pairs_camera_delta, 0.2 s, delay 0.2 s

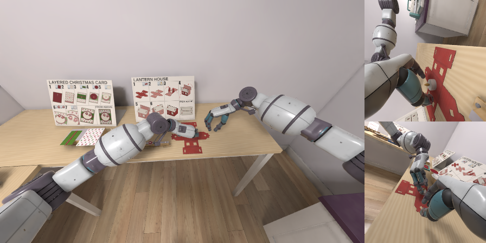R 183 41 723, -19 82 54, -97 -23 0, 14, tips 21 41 153, 29 75 154, 6 75 155. L 46 66 737, 24 10 96, -96 -14 25, 38, tips 23 -17 153, 22 -98 155, 9 -54 93. Base. Head -3 41. Camera 576, 0 -75 -66

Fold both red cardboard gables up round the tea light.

R: position x=+0 y=+0 z=+0 grip=+1 thumb thumb_x=+0 thumb_y=+0 thumb_z=+0 index index_x=+0 index_y=+0 index_z=+1 middle middle_x=+0 middle_y=+0 middle_z=+0 | L: position x=-31 y=-22 z=-18 rotation rx=-13.1 ry=-0.9 rz=-2.7 grip=-1 thumb thumb_x=-1 thumb_y=-1 thumb_z=+0 index index_x=+0 index_y=+0 index_z=+0 middle middle_x=+0 middle_y=-1 middle_z=+0 | base forward=+0 left=+0 turn_left=+0.0
